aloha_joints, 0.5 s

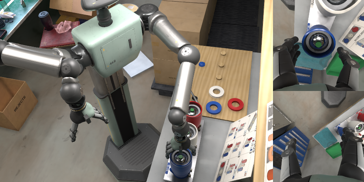R joints -2 135 22 124 -73 46 51, 383 -352 1367, -1 0 -100, 0 100 0, 126, tips 0 -75 145, 23 74 147, 0 74 147, -23 74 147. L joints 90 -4 -114 60 -68 12 22, 586 -32 1021, 0 0 -100, 70 72 0, 110, tips 0 65 145, 23 -63 147, 0 -63 147, -23 -63 147. Torso joints 924. Base. Camera 1053 -482 2300, -56 32 -76, 62 78 -12
[1.572, -0.070, -1.996, 1.049, -1.192, 0.208, 0.388, 0.87, 0.000, 0.065, 0.145, 0.023, -0.063, 0.147, 0.000, -0.063, 0.147, -0.023, -0.063, 0.147, -0.033, 2.356, 0.385, 2.172, -1.282, 0.801, 0.895, 1.00, 0.000, -0.075, 0.145, 0.023, 0.074, 0.147, 0.000, 0.074, 0.147, -0.023, 0.074, 0.147, 0.924, 0.000, 0.000, 0.000]

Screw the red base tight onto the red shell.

[1.614, 0.251, -1.935, 1.400, -1.227, 0.097, 0.503, 0.89, 0.000, 0.066, 0.145, 0.023, -0.064, 0.147, 0.000, -0.064, 0.147, -0.023, -0.064, 0.146, -0.032, 2.356, 0.385, 2.173, -1.283, 0.801, 0.895, 1.00, 0.000, -0.075, 0.145, 0.023, 0.074, 0.147, 0.000, 0.074, 0.147, -0.023, 0.074, 0.147, 0.924, 0.000, 0.000, 0.000]
